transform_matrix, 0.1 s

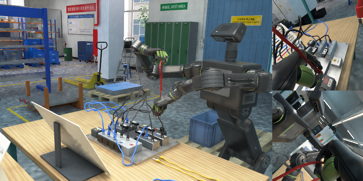R 337 -200 436, -8 61 -79, -43 69 58, 0, tips 16 40 106, 19 49 108, 7 45 63, -10 43 56, -22 42 51. L 368 -193 151, -1 -26 -97, -88 47 -12, 6, tips 15 -35 124, 23 -57 125, 6 -56 125, -10 -42 56, -22 -42 51. Base. Camera 1182 950 612, -49 -84 -23, -87 49 3
right matrix: -0.899 -0.432 -0.078 0.337 -0.384 0.689 0.614 -0.200 -0.212 0.582 -0.785 0.436; gripper: 0.000; thumb: 0.016 0.040 0.106; index: 0.019 0.049 0.108; middle: 0.007 0.045 0.063; ring: -0.010 0.043 0.056; little: -0.022 0.042 0.051
left matrix: -0.482 -0.876 -0.007 0.368 -0.846 0.468 -0.257 -0.193 0.228 -0.118 -0.966 0.151; gripper: 0.006; thumb: 0.015 -0.035 0.124; index: 0.023 -0.057 0.125; middle: 0.006 -0.056 0.125; ring: -0.010 -0.042 0.056; little: -0.022 -0.042 0.051
base: 0.000 0.000 0.000

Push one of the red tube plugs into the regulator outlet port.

right matrix: -0.898 -0.433 -0.078 0.344 -0.386 0.692 0.610 -0.200 -0.210 0.578 -0.789 0.408; thumb: 0.019 0.046 0.103; index: 0.021 0.044 0.104; middle: 0.007 0.044 0.063; little: -0.021 0.041 0.051
left matrix: -0.473 -0.881 0.021 0.374 -0.853 0.452 -0.260 -0.193 0.219 -0.141 -0.965 0.124; gripper: 0.000; thumb: 0.016 -0.048 0.119; index: 0.022 -0.049 0.122; middle: 0.006 -0.050 0.122; ring: -0.011 -0.043 0.056
